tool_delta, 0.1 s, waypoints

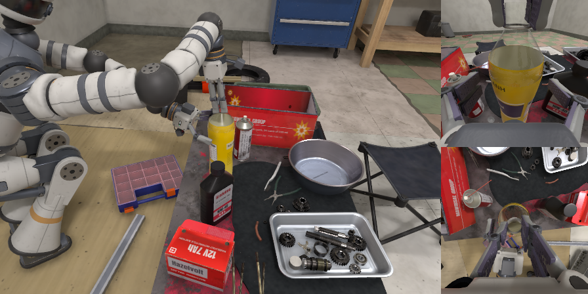R 15 434 781, 16 99 -4, -20 0 -98, 26. L 8 538 787, 92 26 -30, -31 0 -95, 120. Camera 955, 2 61 79, 100 -3 0

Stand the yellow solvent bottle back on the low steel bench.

R521506504500501500494 L502500467499499500500
